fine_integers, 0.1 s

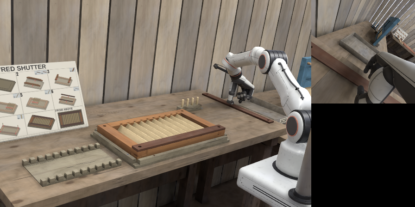R 723 -465 24, 0 0 -100, 0 -100 0, 30, tips 23 30 157, 23 102 159, 9 62 105, -14 57 94, -30 56 84. Base. Camera -585 1319 725, 70 -63 -33, -64 -76 11
72295,-46454,2424,-31390,17,-7,3041,2292,3027,15709,2311,10230,15889,895,6167,10514,-1382,5731,9371,-2993,5551,8441,0,0,0

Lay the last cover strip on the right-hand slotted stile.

72096,-46430,986,-31396,16,-27,3029,2290,3052,15697,2313,10227,15893,897,6168,10524,-1386,5736,9391,-2954,5554,8439,2,9,1
